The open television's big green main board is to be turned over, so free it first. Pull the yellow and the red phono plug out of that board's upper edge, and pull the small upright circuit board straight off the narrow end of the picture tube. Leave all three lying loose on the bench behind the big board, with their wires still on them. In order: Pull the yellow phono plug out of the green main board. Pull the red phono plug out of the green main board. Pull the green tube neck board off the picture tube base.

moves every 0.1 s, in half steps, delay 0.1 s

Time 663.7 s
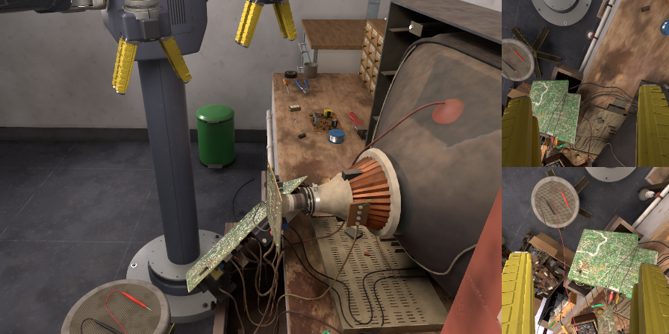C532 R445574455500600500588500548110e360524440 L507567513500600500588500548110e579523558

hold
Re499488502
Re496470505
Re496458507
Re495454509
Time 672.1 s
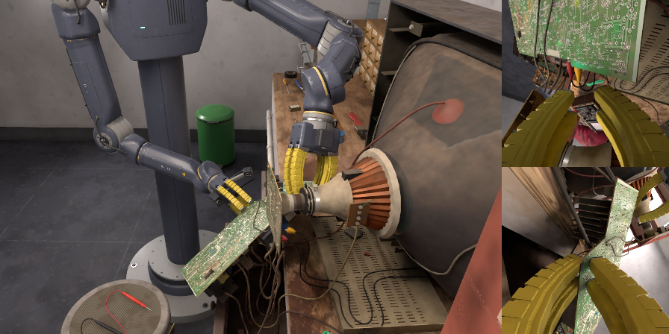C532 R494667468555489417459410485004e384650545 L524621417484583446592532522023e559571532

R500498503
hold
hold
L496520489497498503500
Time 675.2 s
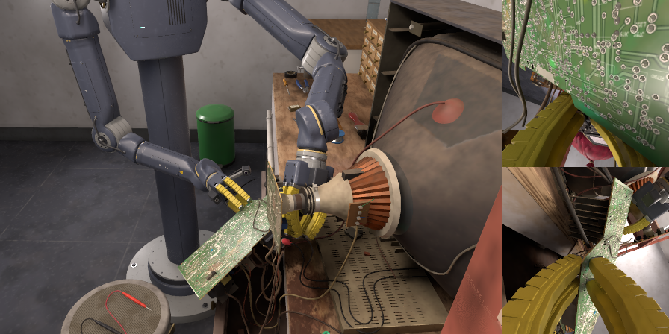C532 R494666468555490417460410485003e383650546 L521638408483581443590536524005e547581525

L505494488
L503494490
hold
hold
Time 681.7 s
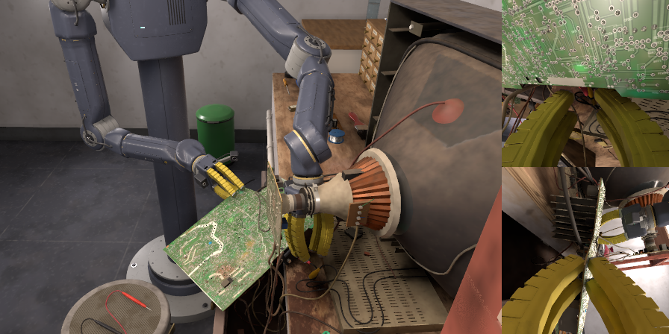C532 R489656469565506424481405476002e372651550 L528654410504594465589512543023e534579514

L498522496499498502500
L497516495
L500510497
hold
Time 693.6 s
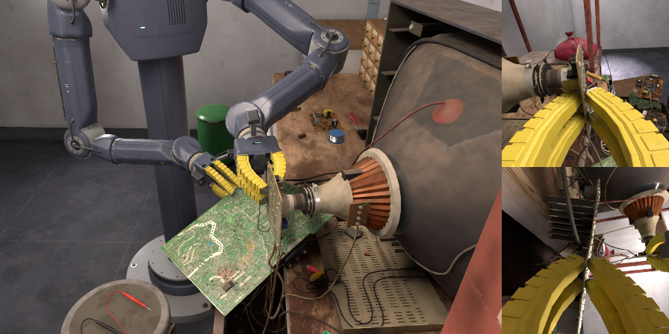C532 R488653467567508427484404475001e365649535 L505610406518517403402500482001e549577525

L491500498501498498500
L487500497
L483500496
L477500496
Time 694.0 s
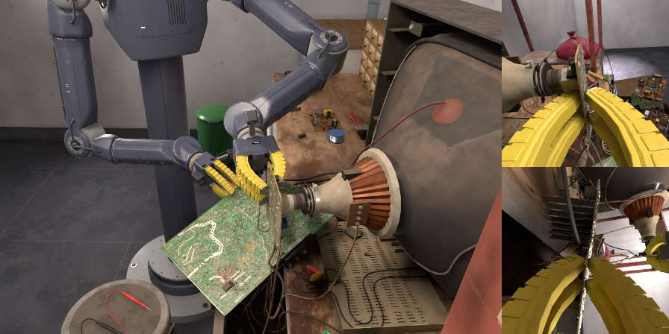C532 R488654467567508426484404475001e365649535 L505610406519517403402501480001e549577525

L473500495
R500498500 L470500495
L483500496
R500500500 L484500497
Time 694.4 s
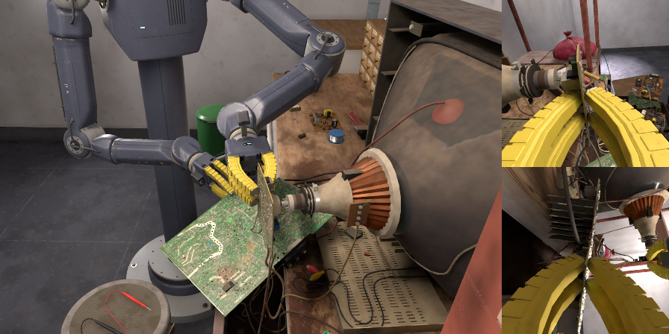C532 R488653467567508426484404475001e365649534 L500610405519517403402501481001e546578523

R500500500 L486498498
L493498499
hold
hold
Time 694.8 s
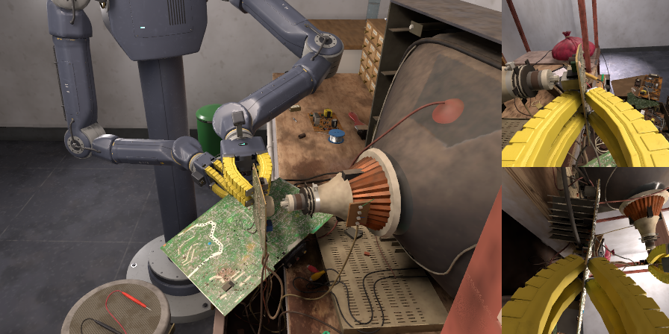C532 R488654467567508426484404475001e365649535 L498610404519517403402501481001e545578522

hold
hold
L497522503493500515500
L495544506487500528500
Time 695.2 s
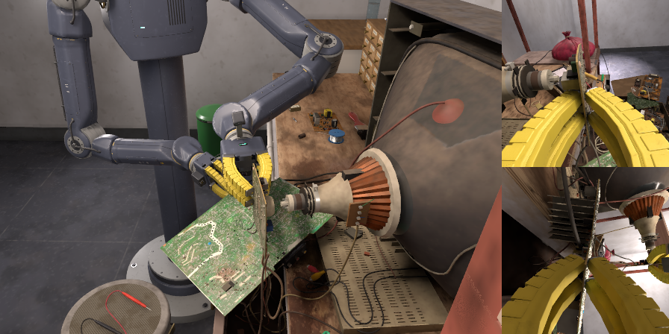C532 R488654467567508426484404475001e365649535 L498610404519517403402500481001e545578522

L494560508484500534500
L495558506484500534500
L495558506483500533500e478562523
L496556507483500533500
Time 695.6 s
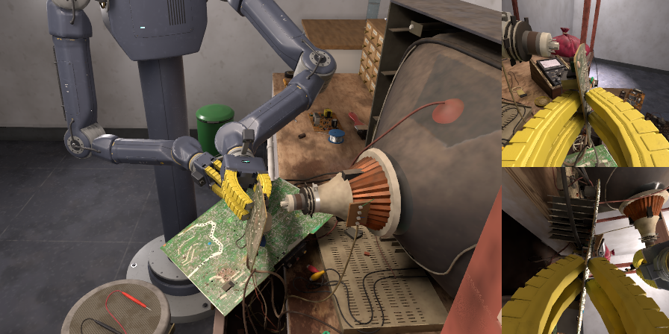C532 R488653467567508426484404475001e365649535 L497622405516510402405474482001e542591527

L499552507487498534500
L506548505493496533500
L517538501500492531500
L525528498508490531500
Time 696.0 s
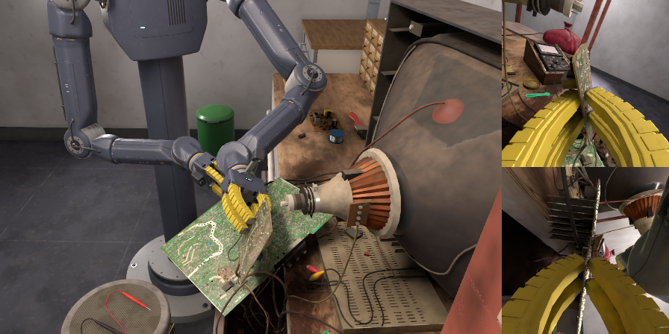C532 R488653467567508426484404475001e365649535 L497632406516506401415451483001e537602531

L531522497513490532500
L535518496515488531500
L535518496518488531500
L536518494518488531500
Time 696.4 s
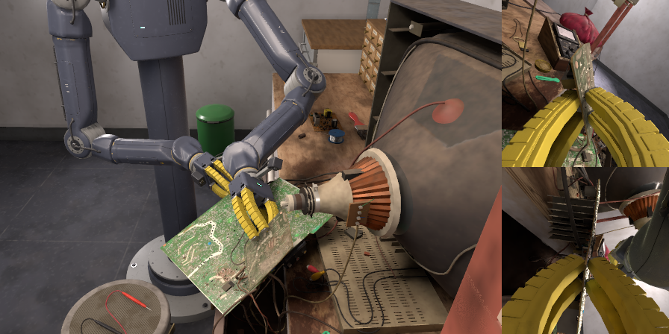C532 R488653467567508426484404475001e365649535 L504636406521519404430435472001e536604533

L536518494517488530500
L535518496517488530500e512480492
L535518496517488530500
L535520496519488530500
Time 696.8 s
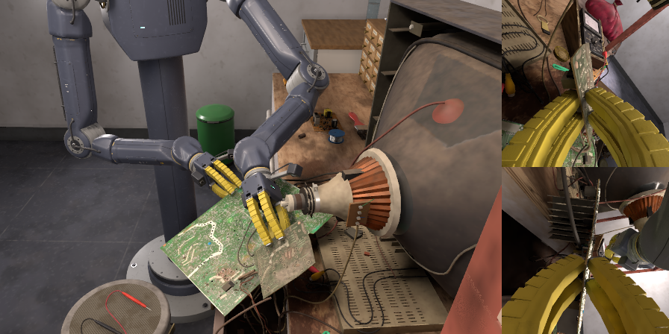C532 R488653467567508426484404475001e365649535 L511640404523534409449424459001e538602532

L535518496518488531500
L535516496517488530500
L535518496517490530500
L534518494517490530500
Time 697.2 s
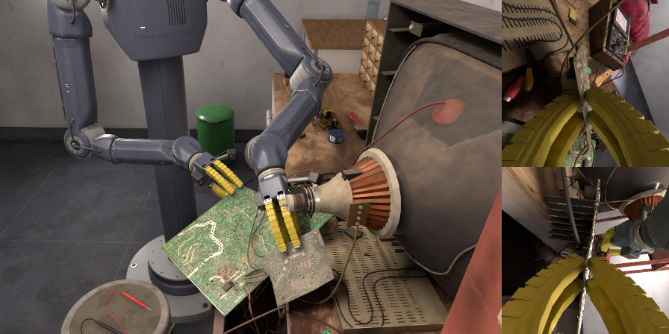C532 R488653467567508426484404475001e365649535 L518644403521550416471421446001e540598531

L534516494517488530500
L531516497515488529500
L529512496515490526500
L528512498513492524500
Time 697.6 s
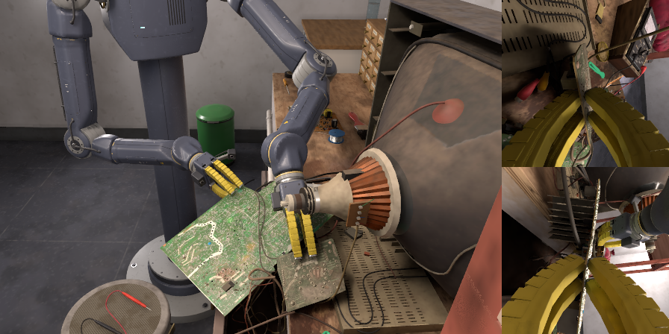C532 R488653467567508427484404475001e365649534 L525648402515563423493423436001e542593528

L527512496513492522500
L524512497512492520500
L513508498508494512500
L506504500505498504500
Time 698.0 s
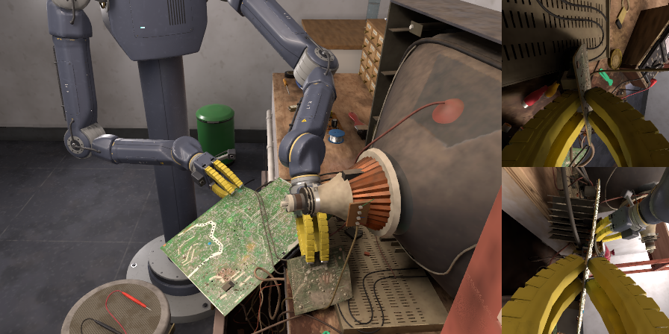C532 R488653467567508427484404475001e365649534 L530650401508571430509429430001e542589526

hold
hold
hold
hold
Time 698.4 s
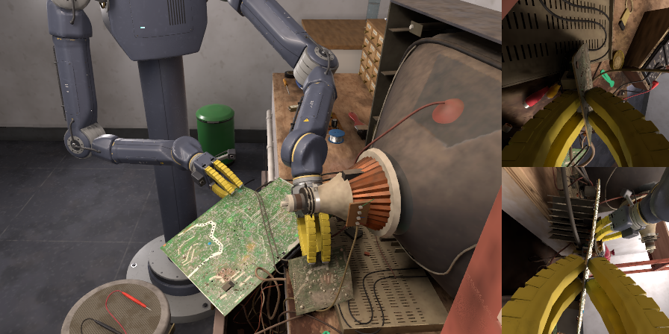C532 R488653467567508427484404475001e365649534 L530650402508571431509430429001e542588525

hold
hold
hold
hold
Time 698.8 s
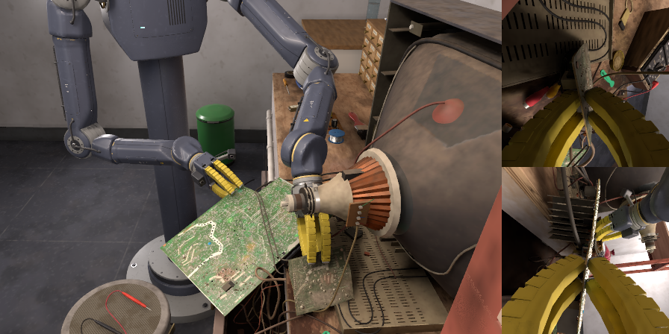C532 R488653467567508427484404475001e365649534 L530650402508571431509430429001e542588525

hold
L500500500500500500524
hold
hold
hold
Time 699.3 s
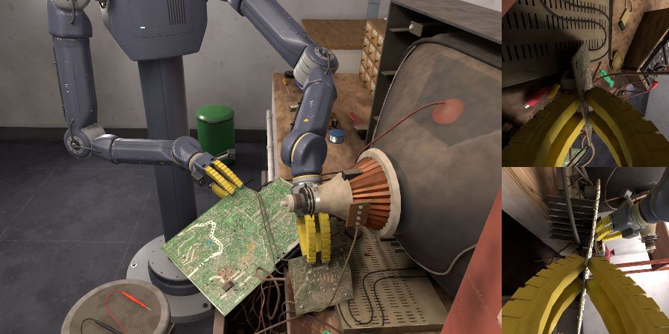C532 R488653467567508427484404475001e365649534 L530650402508571430510430429001e542588525

hold
hold
hold
hold
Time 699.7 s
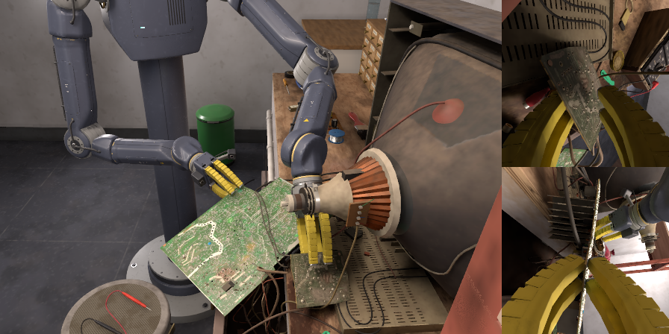C532 R488653467567508427484404475001e365649534 L530650402508571431509430429031e542588525

L500496503
L499488510
L499482517
L496480520
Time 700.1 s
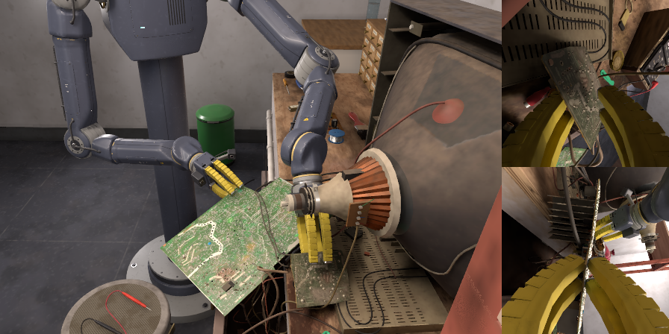C532 R488653467567508427484404475001e365649535 L530650402508571431509430429031e543588526

L495476525
L490470531
L483462541
L477456552
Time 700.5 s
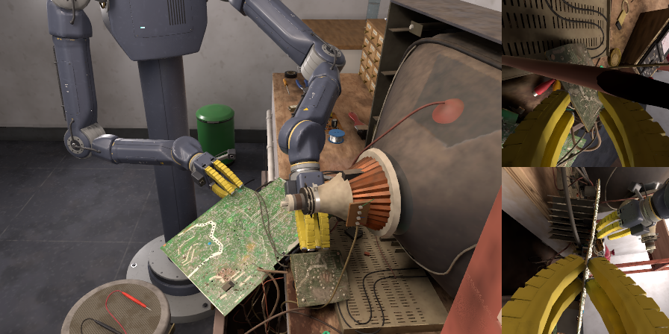C532 R488653467567508427484404475001e365649534 L529644408508571430509430429031e549587530

L471450562
L463446568
L458446572
L455446575e534482531
